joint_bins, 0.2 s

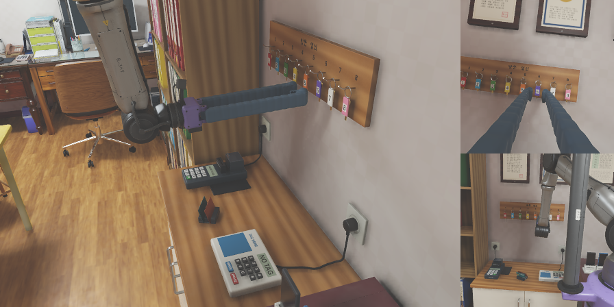R joints -33 54 116 32 -84 -5, 952 335 462, 100 2 3, 2 -100 0, 36. Torso joints 374. Camera 530 -533 799, 23 85 -47, 96 -28 -3

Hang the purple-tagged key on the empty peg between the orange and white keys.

123 126 140 133 119 133 48 128
